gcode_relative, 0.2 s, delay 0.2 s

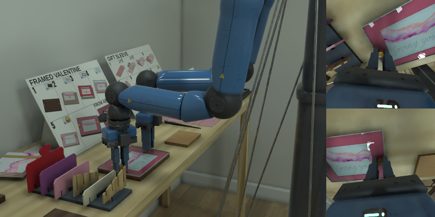R 411 -11 836, 0 0 -100, -5 -100 0, 17. L 431 172 835, 0 0 -100, -67 -74 0, 17. Base. Camera -93 1279 1371, 32 -91 -28, -94 -33 0

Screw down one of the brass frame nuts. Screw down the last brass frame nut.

T1 G91 G1 X0.0 Y0.0 Z0.0 A0.0 B0.0 C-11.5 S10.2
T2 G91 G1 X0.0 Y0.0 Z0.0 A-0.1 B0.1 C-11.5 S10.3
